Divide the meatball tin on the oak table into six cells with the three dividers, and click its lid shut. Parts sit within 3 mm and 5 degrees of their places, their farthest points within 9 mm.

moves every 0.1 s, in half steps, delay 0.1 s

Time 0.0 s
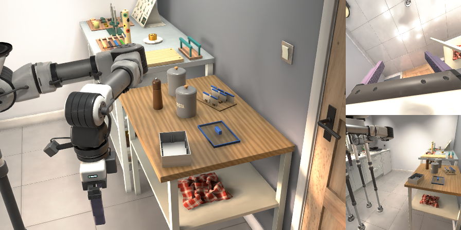C529 R456645415499600501485499599110e468596503

hold
B500501500
B501503500
B503507500
B504511500
B506515500
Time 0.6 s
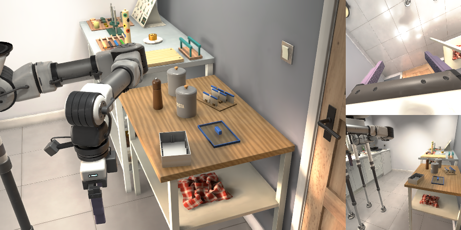C529 R457645416499600501485499599110e468596504

B507519500
B508522500
B509525500
B510528500
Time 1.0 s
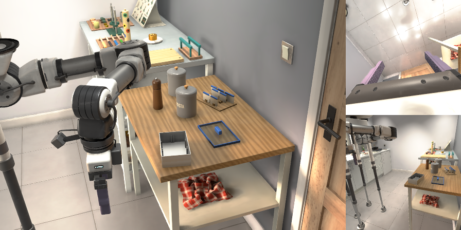C529 R458645424499600501485499599110e470596512

B512531500
B513534500
B513537500
B514539499
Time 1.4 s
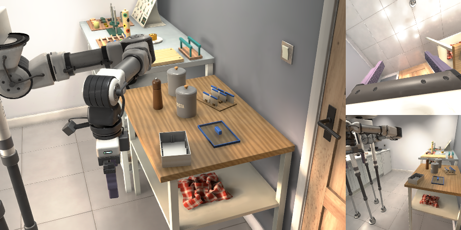C529 R461645437499600501485499599110e473596525

B515540499
B516542500
B516544500
B516545500
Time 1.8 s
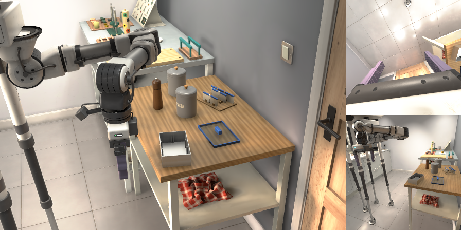C529 R465645454499600501486499599110e476596543

B517546500
B517547500
B517547500
B517547500
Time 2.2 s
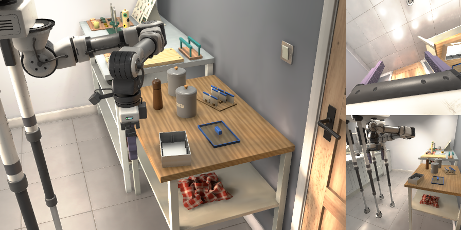C529 R469645474499600501486499599110e481596563

B517546500
B517546500
B517545500
B517544499
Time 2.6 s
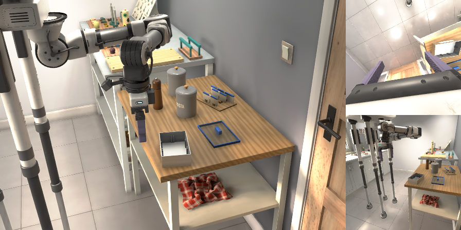C529 R473645494499600501486499599110e485596583

B516542499
B515540500
B514538500
B513536500
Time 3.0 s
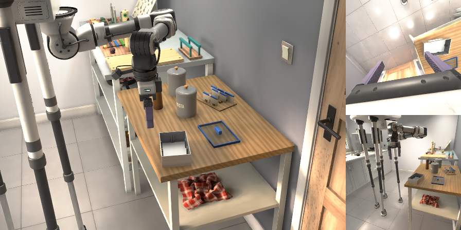C529 R477645513499600501486499599110e489596601

B512534500
B511531500
B510528500
B509524500
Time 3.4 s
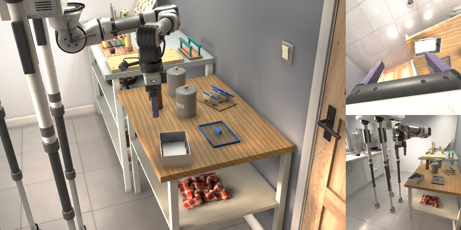C529 R481645528499600501486499599110e492596616

B508521500
B507518500
B505514500
B504511500
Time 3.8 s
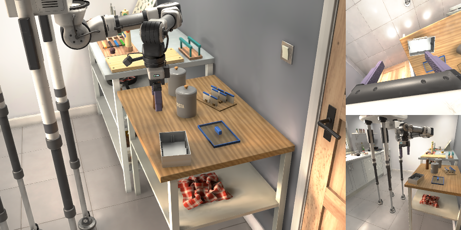C529 R483645537499600501486499599110e494596626

B502507500
hold
hold
hold
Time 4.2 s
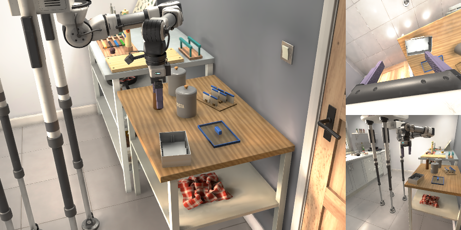C529 R483645541499600500486499599110e495596629

R512504523500496500460
R526506549500492500460
R538510575500484500460
R544514590500476500500
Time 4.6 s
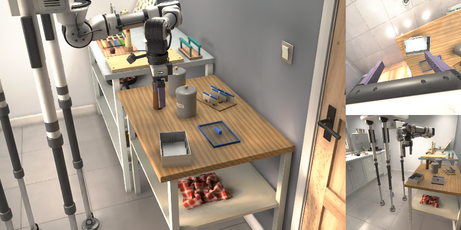C529 R486646545499600501483499599110e494597634

R549516598500468500500
R552518599500464500460
R550518600502460500460
R550520600502458500460
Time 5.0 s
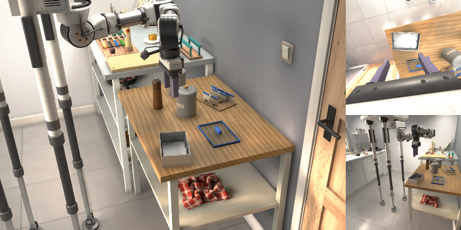C529 R495649565499600500463500593070e486599654

R550520600500454500460
R552520599500452500472
R550522600500452500500
R550522600502450500500e450518554
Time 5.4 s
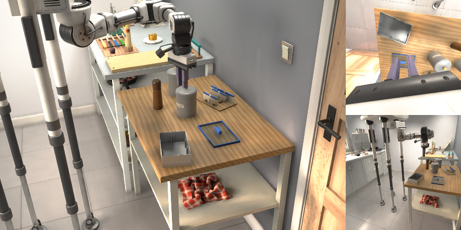C529 R505653585499600500435500576013e475602670

R550522600502448500500
R549524598500448500500
R549526598500448500500
R549528598502448500500
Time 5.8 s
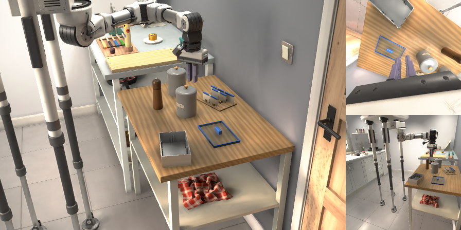C529 R515658606499600500412499547013e464605680

R549528598502450500500
R549530598500450498500
R549530598500450498500
R547532596500452500500
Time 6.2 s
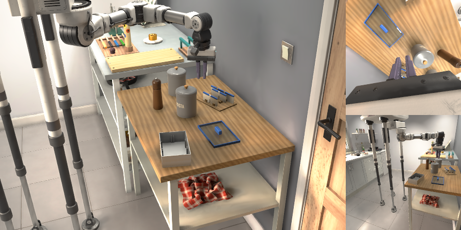C529 R525664627499600500401499512013e457607685

R549534594502454500500
R549536594502454500500
R547540594502456500500e500524498
R547542594500460500500
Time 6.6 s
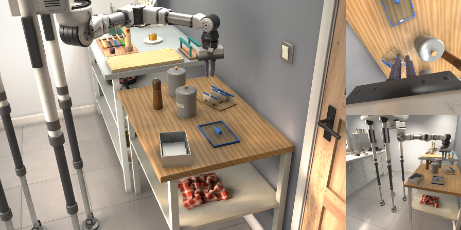C529 R535671647499600500403499478013e455610687

R546546590500464498500
R546548588502468498500
R544556586502472500500
R541560581502476500500
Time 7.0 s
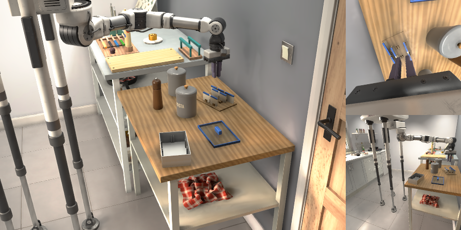C529 R544680666499600499412499452013e457615685

R534566566500482500500
R528566550500490498500
R517556530502496498500
R508540515
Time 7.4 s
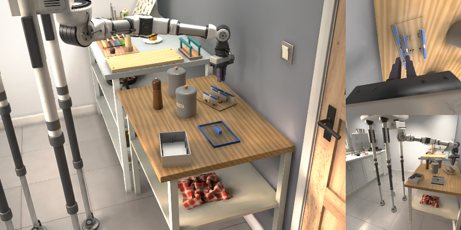C529 R552693681499600499420499440013e463621679

R505522503
hold
hold
hold
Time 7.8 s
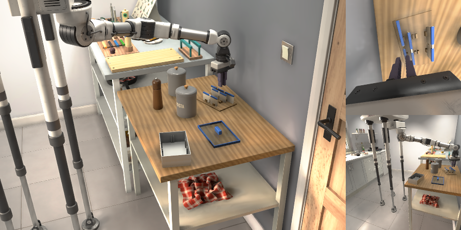C529 R553699683500600500420500440013e464624677

hold
R501510492498500500500
R502518484
R502522486
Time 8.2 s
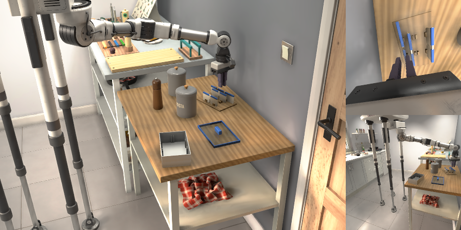C529 R553700682500600499420499440013e464624677

R501518494
hold
hold
hold
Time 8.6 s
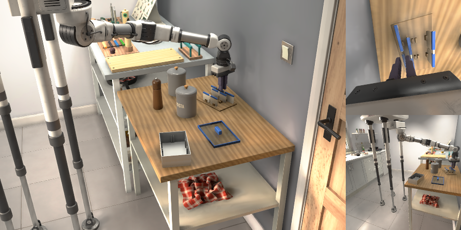C529 R553703681500600499420499440013e465626676

hold
R500500500500500502500
hold
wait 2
R498506502500500498500
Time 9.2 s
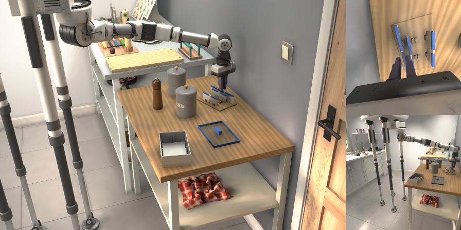C529 R553703681499600499420499440013e466626676

R498516502
R498524500
R500528500
R500524500
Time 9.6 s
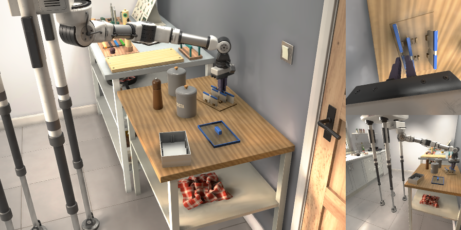C529 R553706681500600499420499440013e465627676

R500518500
R500510500
hold
hold
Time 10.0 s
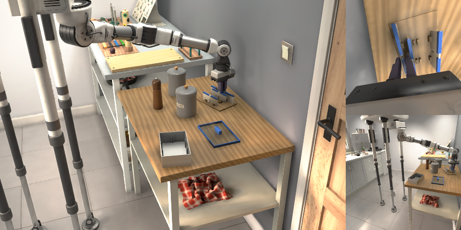C529 R553710681500600499420499440013e466629674

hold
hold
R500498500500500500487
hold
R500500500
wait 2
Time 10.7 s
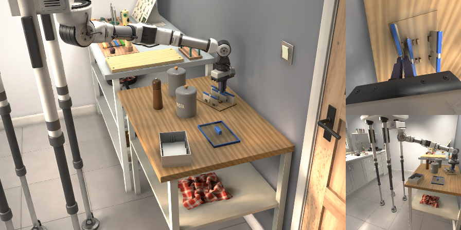C529 R553709681500600499420499440006e466629674

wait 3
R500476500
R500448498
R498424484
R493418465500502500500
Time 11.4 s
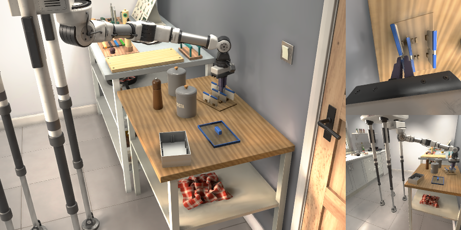C529 R553703680500600499420499440006e465626676

R486436435500504500500
R480462410500508500500e484488515
R476484396500510500500e489500508
R471492393500512500500e496504503
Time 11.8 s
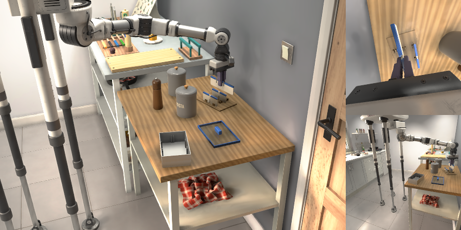C529 R550691666500600500418500443006e462621680

R467498394500512500500e502508498
R465498394498514500500e503508495
R462500397498516502500
R458500397500516502500
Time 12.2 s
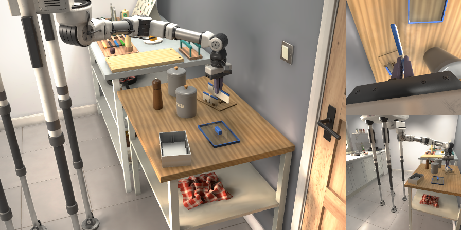C529 R543691643500600500413500452006e461622680

R456500398500516500500
R454500400498516500500
R453500402498518500500
R449500403500518500500
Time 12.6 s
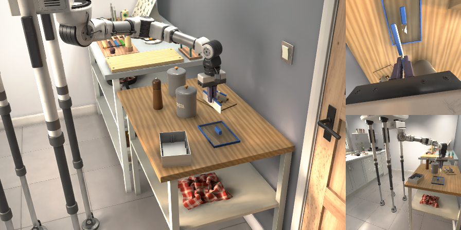C529 R534691622500600500407500462006e463622678

R444500401500518500500
R443500406498516500500
R441500406498516500500e524514472
R437500408500516502500e527514467
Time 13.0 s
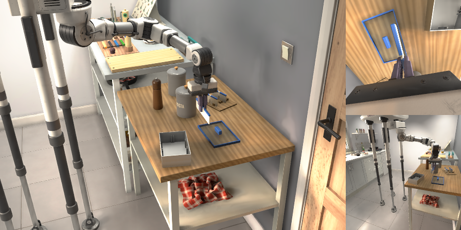C529 R522691602500600500403500474006e468623674

R436500411500516502500e529512465
R434500413500514500500e529510463
R430502414498512500500
R428504416498512500500
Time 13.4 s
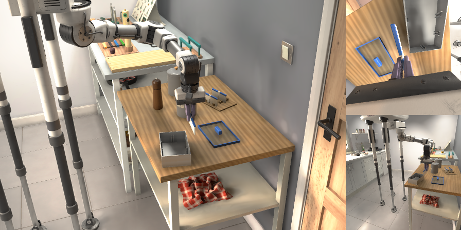C529 R509691583500600500401500485006e474625667

R434508425500510500500
R444514438500506500500
R459518458
R474522474
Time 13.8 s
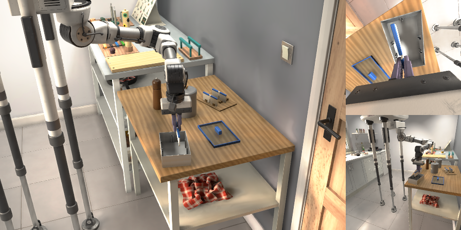C529 R496693569500600500400500490006e480628658

R488514488
R497506496500502500500
hold
hold
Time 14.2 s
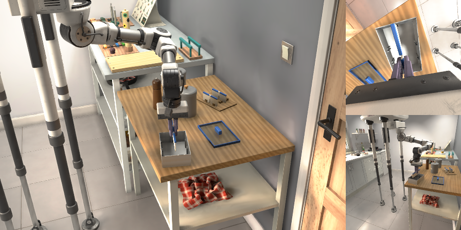C529 R494696566500600500400500491006e481630655

hold
hold
R502504500500498500500
R504510497
R502518498
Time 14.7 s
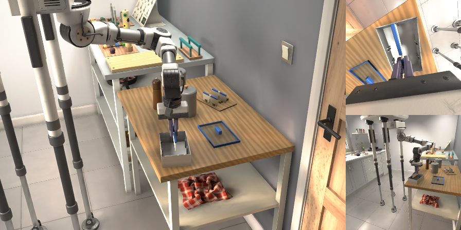C529 R494696566500600500400500490006e481630655

R500522498
R498526500
R500526500e494518499
R500526500
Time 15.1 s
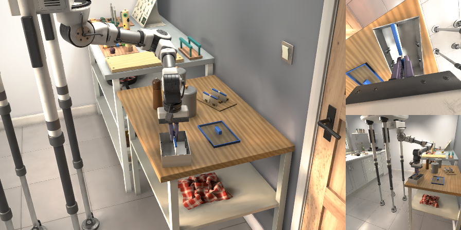C529 R494701566500600500400500490006e481632654

R500526500
R500526500
R500526500
R500526502
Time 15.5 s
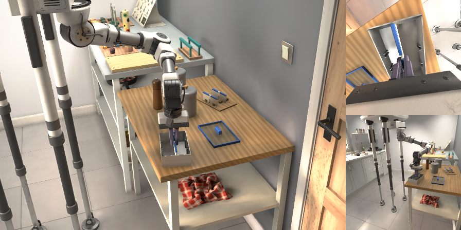C529 R494706566500600500400500490006e480635654

R500524502
R500516502
R500510500
R500506500
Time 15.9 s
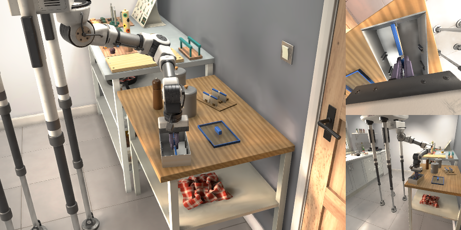C529 R494711566500600500400500490006e479637654

hold
hold
hold
hold
R500504502500500500518
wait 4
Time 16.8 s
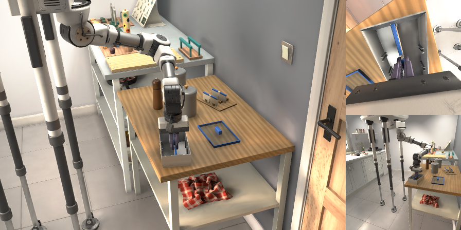C529 R494711566500600500400500490011e479637653

hold
hold
hold
R500474498
R502448502
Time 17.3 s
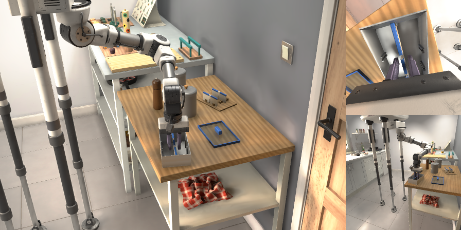C529 R494711566500600500400500490024e479637653

R512428512
R528424526500498500500e498466527
R551440545500496500500
R569466564500492500500
